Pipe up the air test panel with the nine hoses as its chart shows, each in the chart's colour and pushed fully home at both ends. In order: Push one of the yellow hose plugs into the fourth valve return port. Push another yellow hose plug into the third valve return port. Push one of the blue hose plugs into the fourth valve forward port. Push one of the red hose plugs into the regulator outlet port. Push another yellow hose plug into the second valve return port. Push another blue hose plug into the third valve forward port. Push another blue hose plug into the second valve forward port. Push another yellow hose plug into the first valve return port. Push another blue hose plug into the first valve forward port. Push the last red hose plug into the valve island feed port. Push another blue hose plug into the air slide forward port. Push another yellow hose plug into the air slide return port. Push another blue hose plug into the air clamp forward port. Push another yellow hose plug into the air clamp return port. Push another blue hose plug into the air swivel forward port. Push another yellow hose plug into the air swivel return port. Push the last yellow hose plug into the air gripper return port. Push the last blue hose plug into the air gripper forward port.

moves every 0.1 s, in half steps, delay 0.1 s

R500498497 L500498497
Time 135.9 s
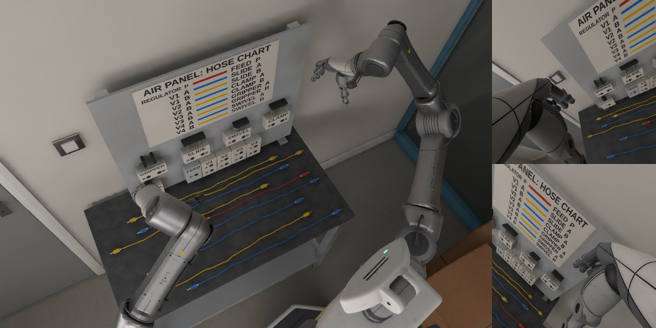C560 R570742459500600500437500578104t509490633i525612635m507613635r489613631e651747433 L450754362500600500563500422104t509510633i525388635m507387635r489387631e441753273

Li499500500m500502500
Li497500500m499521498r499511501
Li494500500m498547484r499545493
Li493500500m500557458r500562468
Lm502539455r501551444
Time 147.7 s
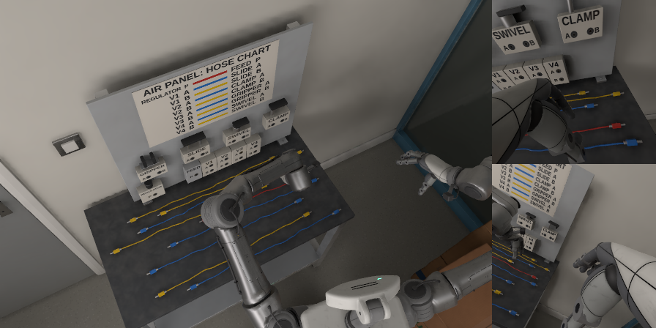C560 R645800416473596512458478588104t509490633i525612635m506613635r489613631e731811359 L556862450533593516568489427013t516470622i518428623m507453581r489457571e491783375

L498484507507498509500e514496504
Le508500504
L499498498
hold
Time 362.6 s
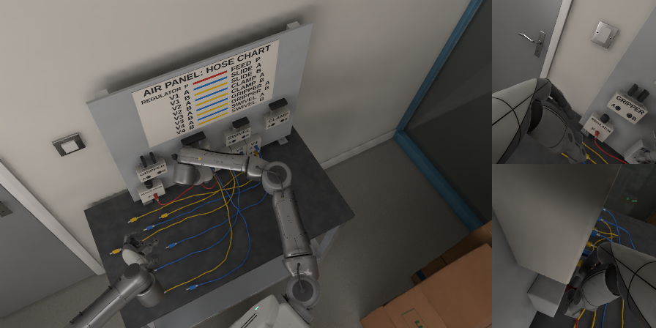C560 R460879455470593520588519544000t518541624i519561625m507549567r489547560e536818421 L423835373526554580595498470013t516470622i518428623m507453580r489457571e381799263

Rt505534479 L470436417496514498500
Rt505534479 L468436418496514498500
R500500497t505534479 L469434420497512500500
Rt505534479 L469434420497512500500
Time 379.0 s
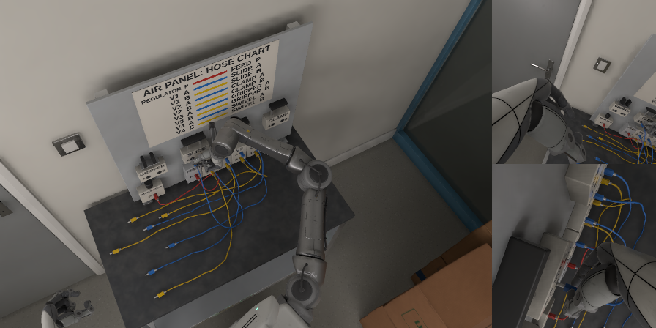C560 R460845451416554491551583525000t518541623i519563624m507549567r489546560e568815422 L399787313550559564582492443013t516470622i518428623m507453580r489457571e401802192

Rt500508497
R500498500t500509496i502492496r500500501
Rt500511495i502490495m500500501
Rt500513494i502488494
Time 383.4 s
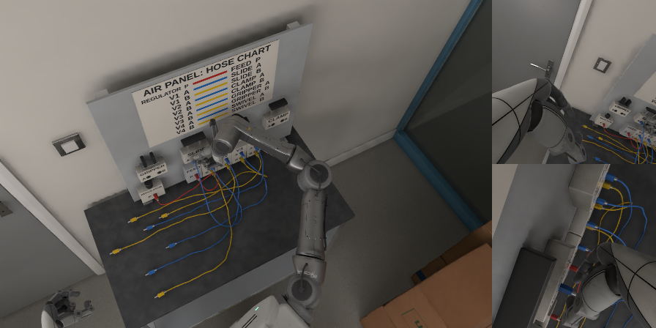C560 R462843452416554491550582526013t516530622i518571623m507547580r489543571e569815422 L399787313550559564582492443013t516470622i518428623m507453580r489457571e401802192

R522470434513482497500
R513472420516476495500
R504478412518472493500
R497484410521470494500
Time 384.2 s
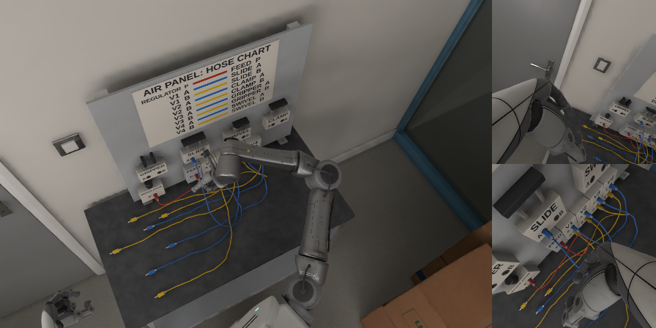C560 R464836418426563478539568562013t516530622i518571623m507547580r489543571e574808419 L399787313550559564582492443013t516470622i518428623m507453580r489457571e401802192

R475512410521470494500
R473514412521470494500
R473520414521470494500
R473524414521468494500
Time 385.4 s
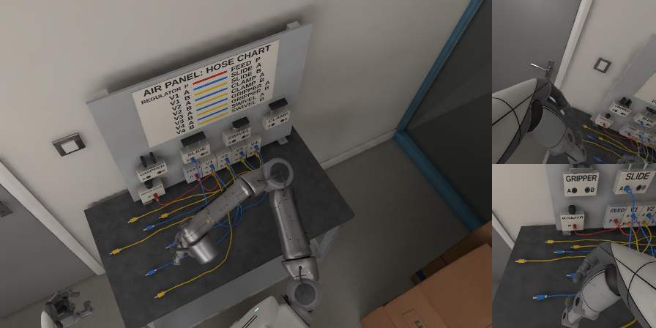C560 R446856363455585471487526596013t516530622i518571623m507547580r489543571e530801415 L399787313550559564582492443013t516470622i518428623m507453580r489457571e401802192

R475562440519470495500
R476568445520470497500
R479576451519472495500
R480578459517474496500
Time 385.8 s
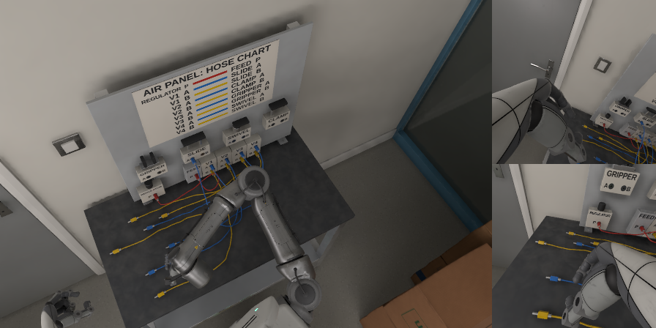C560 R440870350465591476466512593013t516530622i518571623m507547580r489543571e512805409 L399787313550559564582492443013t516470622i518428623m507453580r489457571e401802192

R483574470513478497500
R487566480512484498500
R493548488
R497530492503498500500
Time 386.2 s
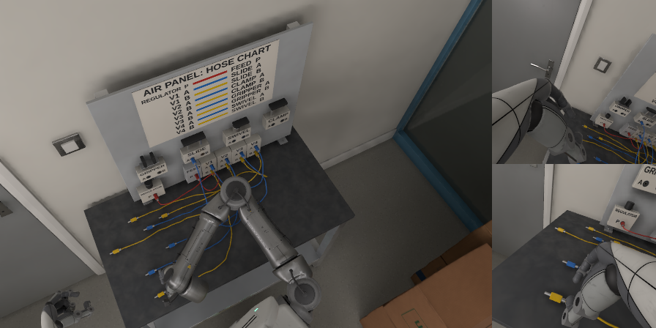C560 R436887343472594481451503587013t516530622i518571623m507547580r489543571e500813403 L399787313550559564582492443013t516470622i518428623m507453580r489457571e401802192

hold
R502502499
hold
hold
hold
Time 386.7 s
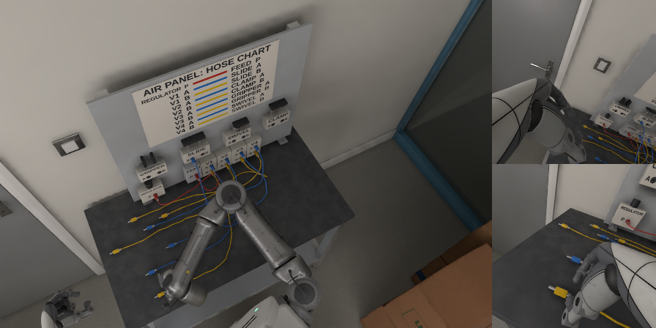C560 R435891342472594482450502587013t516530622i518571623m507547580r489543571e497815402 L399787313550559564582492443013t516470622i518428623m507453580r489457571e401802192

hold
R504498502
hold
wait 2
R499504498
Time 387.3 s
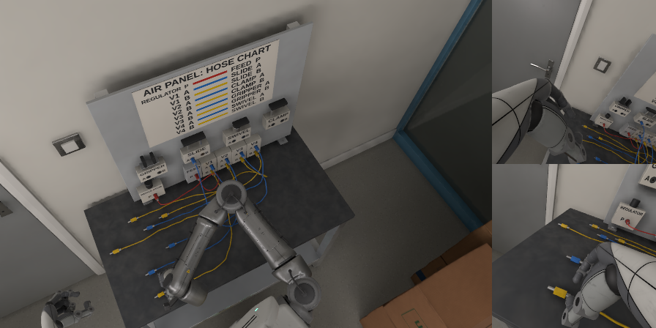C560 R436891342472594482450502587013t516530622i518571623m507547580r489543571e497815402 L399787313550559564582492443013t516470622i518428623m507453580r489457571e401802192

R495510497
R491518495
R489524493
R491526495
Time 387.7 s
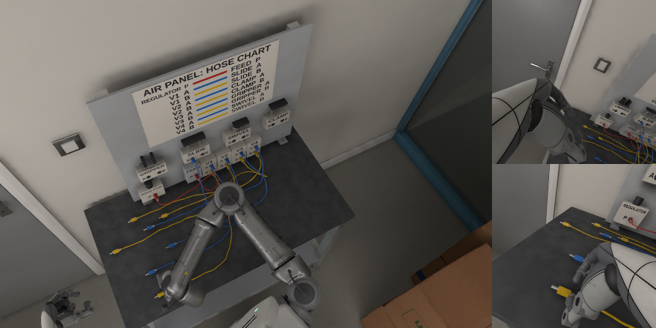C560 R434894342472594482450502587013t516530622i518571623m507547580r489543571e496817402 L399787313550559564582492443013t516470622i518428623m507453580r489457571e401802192

R493520495
R498514497
R500508497
R502504499
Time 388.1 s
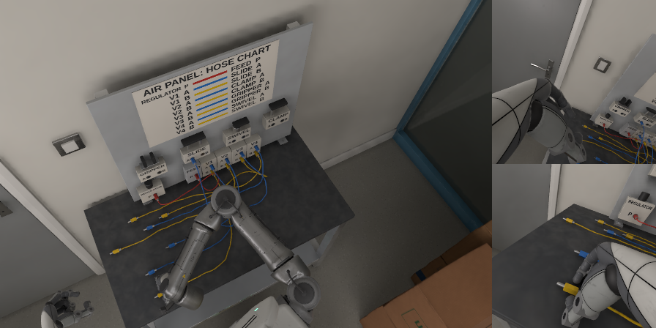C560 R432898341472594482450502587012t516530622i518571623m507547580r489543571e493821400 L399787313550559564582492443013t516470622i518428623m507453580r489457571e401802192

Ri500500501
Rt500502500i500499500m500500499
Rt500506499i501495499m500500497r500501498
Rt501511498i502490497m500500496r500500497
Rt502520493i504481491m500500496r500500497
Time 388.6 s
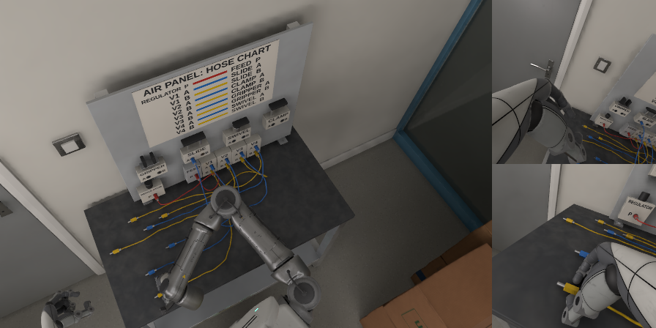C560 R432899341472594482450501587007t517534621i519568622m507547578r489544570e493821400 L399787313550559564582492443013t516470622i518428623m507453580r489457571e401802192

Rt503529488i505474485m500500497r500500497
Rt502525489i504478487m500500497r500500497
Rt502523491i503479490m500500497r500500497
Rt502523490i504478488m500500497r500501497
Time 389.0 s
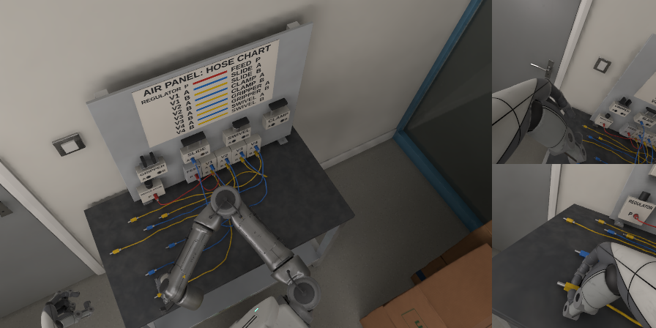C560 R432899341472594482450502587000t518540620i519562620m507547574r489544566e493821400 L399787313550559564582492443013t516470622i518428623m507453580r489457571e401802192

R503500500t502524489m500500497r500501497
Rt502525488i505478486m500500497
Rt502525488i505477486m500501498r500501498
Rt502526487i505476485m500501498
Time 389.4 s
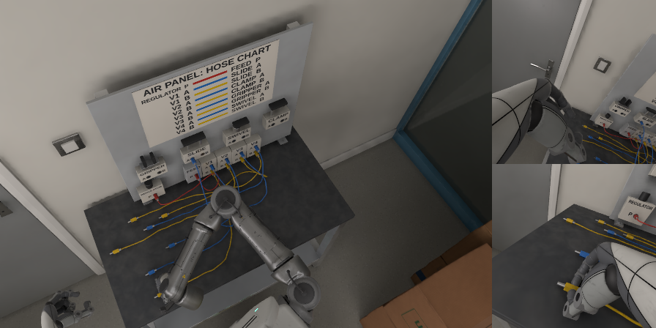C560 R432898341472594482450502587000t518540621i519562621m507547570r489545562e493821400 L399787313550559564582492443013t516470622i518428623m507453580r489457571e401802192

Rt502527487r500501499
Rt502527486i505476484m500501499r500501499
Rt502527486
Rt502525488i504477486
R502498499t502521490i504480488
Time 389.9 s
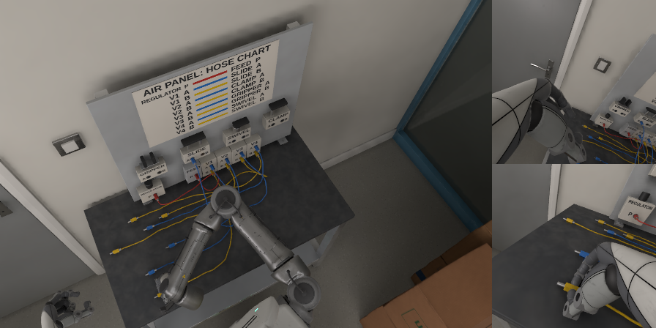C560 R432898341472594482450502587000t518540621i520562621m507549568r489546560e493821400 L399787313550559564582492443013t516470622i518428623m507453580r489457571e401802192

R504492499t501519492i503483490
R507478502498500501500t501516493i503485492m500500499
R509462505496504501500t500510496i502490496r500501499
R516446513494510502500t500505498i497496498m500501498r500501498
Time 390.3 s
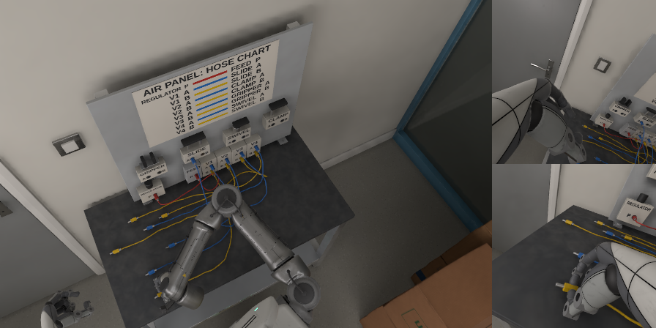C560 R432895341472594481450502587000t518540621i526561621m507549567r489546560e494820401 L399787313550559564582492443013t516470622i518428623m507453580r489457571e401802192

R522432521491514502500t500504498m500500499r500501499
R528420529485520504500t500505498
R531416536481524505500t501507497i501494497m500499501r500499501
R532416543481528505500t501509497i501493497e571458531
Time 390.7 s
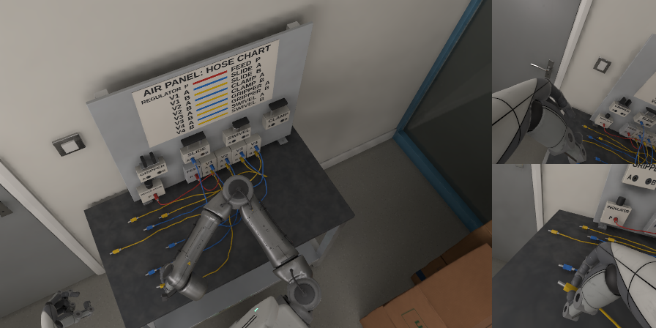C560 R437880346466591477462509592001t518539621i519562622m507549566r489547559e502812405 L399787313550559564582492443013t516470622i518428623m507453580r489457571e401802192

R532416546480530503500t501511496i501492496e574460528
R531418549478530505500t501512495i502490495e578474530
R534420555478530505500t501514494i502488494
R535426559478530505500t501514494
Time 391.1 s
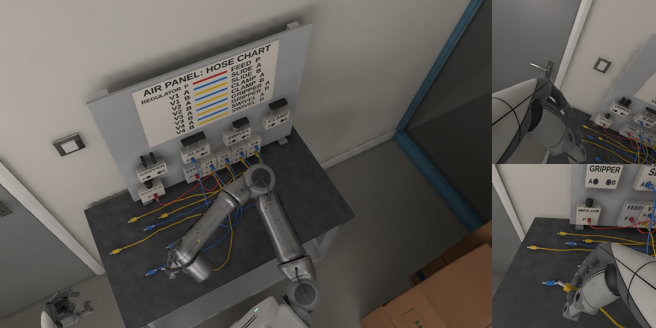C560 R443862356457586472482523596000t518539621i519562622m507548567r489546560e519804412 L399787313550559564582492443013t516470622i518428623m507453580r489457571e401802192

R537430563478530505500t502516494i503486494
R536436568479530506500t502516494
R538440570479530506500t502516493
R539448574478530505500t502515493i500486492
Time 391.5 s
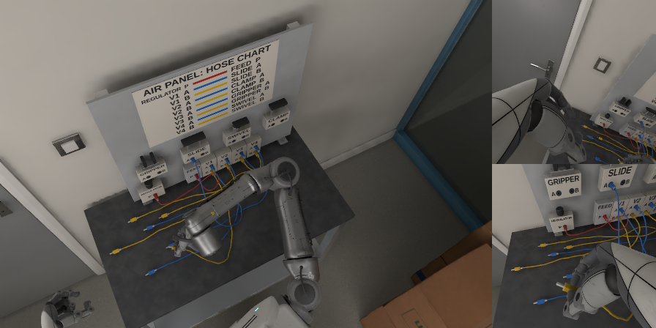C560 R450847370447579469503538593000t518540622i522562623m507548567r489546560e538802417 L399787313550559564582492443013t516470622i518428623m507453580r489457571e401802192

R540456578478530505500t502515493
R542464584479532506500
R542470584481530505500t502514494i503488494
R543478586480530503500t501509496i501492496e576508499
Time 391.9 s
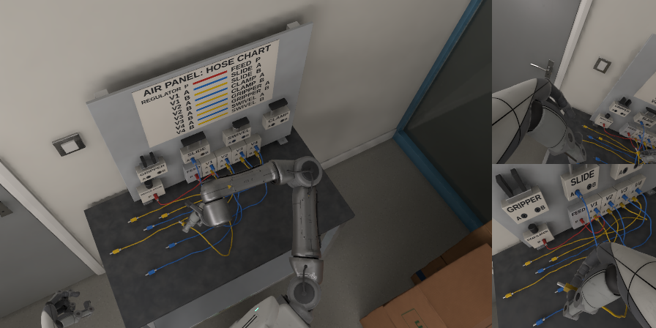C560 R458838388437572471522553582000t518540622i519562623m507548567r489546560e557803419 L399787313550559564582492443013t516470622i518428623m507453580r489457571e401802192

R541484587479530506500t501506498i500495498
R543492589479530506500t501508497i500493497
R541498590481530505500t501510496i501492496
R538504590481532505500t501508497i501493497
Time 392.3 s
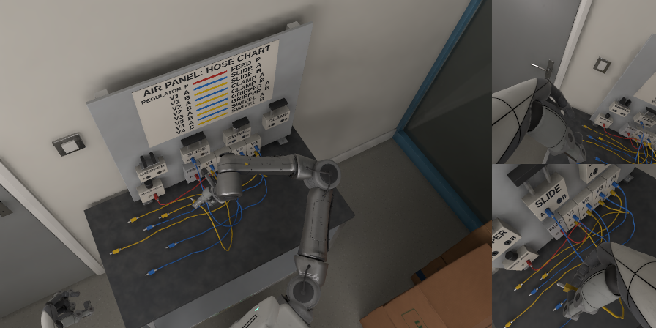C560 R467835408428565475536566566000t518539622i519562623m507548567r489546560e573806419 L399787313550559564582492443013t516470622i518428623m507453580r489457571e401802192

R537510588479532506500t501510496i501492496
R533516589479530506500t502512495i502490495
R528522590481530505500t501513495i502488494
R519530587481530505500t502515494i503487493
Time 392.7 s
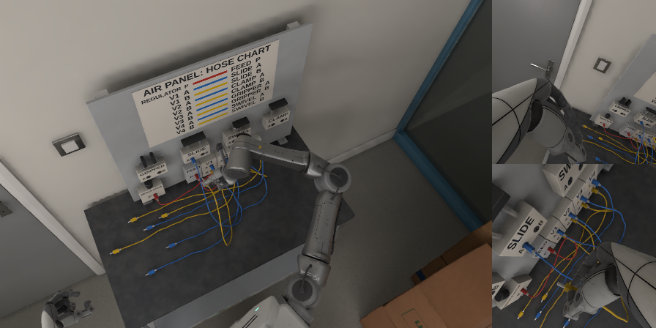C560 R474837428421558483546576545000t518539622i519562623m507548567r489546560e583810417 L399787313550559564582492443013t516470622i518428623m507453580r489457571e401802192

R509532582484526505500t502516493i503486492
R501528571488520504500t502517493i503484492
R493520559491516502500t502517493
R489512544496510501500
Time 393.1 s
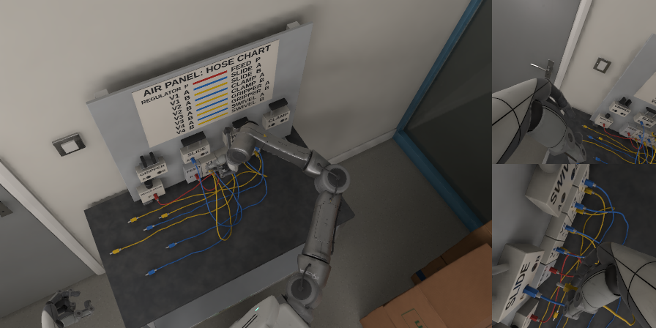C560 R475844446416554490550582527000t518540622i520562623m507548567r489546560e584815418 L399787313550559564582492443013t516470622i518428623m507453580r489457571e401802192

R488506530
R491502515
R496498508t502515494i502487493
Rt502510496i501492496e493494501
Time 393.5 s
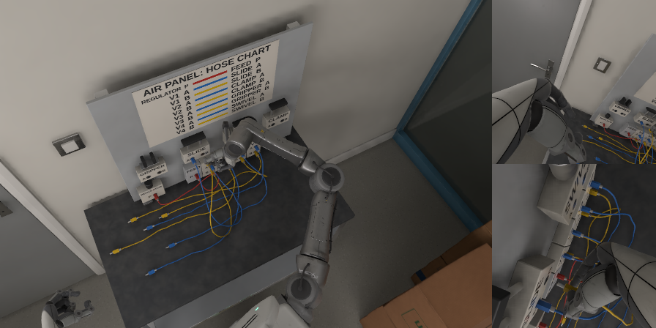C560 R473846452416554492551583524000t518540622i520561623m507548567r489546560e580817420 L399787313550559564582492443013t516470622i518428623m507453580r489457571e401802192

Rt501508497i500494497
hold
Ri501493497
R502498499
